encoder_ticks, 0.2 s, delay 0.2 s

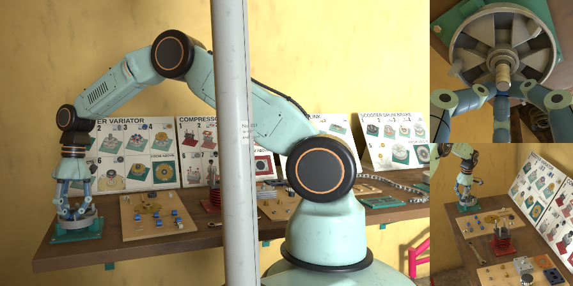R joints -42 44 72 9 60 -164, 396 445 64, -19 15 -97, -92 -37 12, 9, tips 0 -14 147, 13 8 147, -7 4 143. Torso joints 254. Base. Camera -444 421 411, 88 -42 -20, -43 -90 1
1575,2552,2865,2147,2730,180,9,0,-14,147,13,8,147,-7,4,143,254,0,0,2048

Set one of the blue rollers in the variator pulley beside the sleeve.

1575,2553,2867,2147,2727,179,0,0,-13,146,11,6,146,-7,3,143,254,0,0,2048
